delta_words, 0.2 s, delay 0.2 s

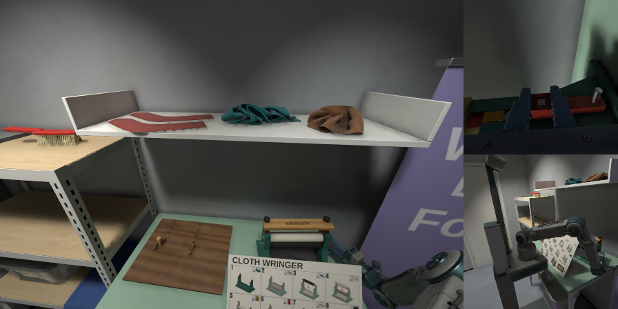R 465 708 542, -40 1 92, 0 100 -1, 23. Base. Camera 808, 0 42 91, 100 0 0

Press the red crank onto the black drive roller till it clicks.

R left 1 up 1 tipaway 0 close 23 B500500500
